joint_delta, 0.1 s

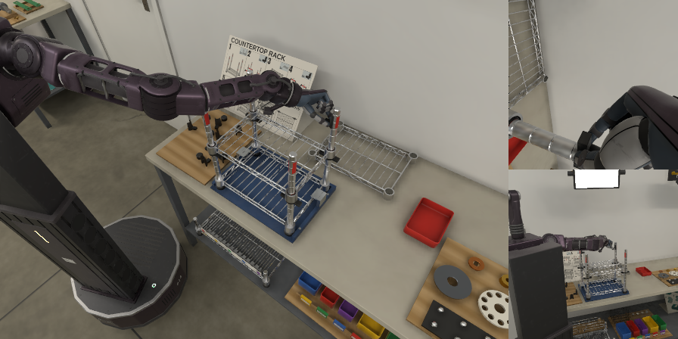R joints -36 76 32 49 33 -29 -8, 232 -843 319, -36 -74 -57, 90 -43 -1, 4, tips 13 27 105, 13 50 106, 5 37 54, -8 36 48, -18 35 44. Torso joints 794. Base. Camera -473 -854 934, 61 21 -76, 26 -97 -6

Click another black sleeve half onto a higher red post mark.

R477478549551447468526496t501507498i502491497m500500501r500500500l501500501 B500500500
